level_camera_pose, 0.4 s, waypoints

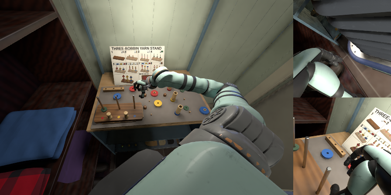R -39 437 383, -32 93 -19, -52 0 85, 28, tips 13 11 91, 13 67 91, 5 36 62. L -212 969 -208, 4 96 -28, 13 -28 -95, 81, tips 13 10 103, 18 -89 104, 3 -90 105. Base. Head -36 48. Camera 1435, 3 77 63, 100 -3 0
R490609346468593481448500585028t500500500i500500500m500500500 L447742198504596472513472405081t500500500i500500500m500500500 B500500500 E500500

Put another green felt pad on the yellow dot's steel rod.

R526618350471593477437500578028
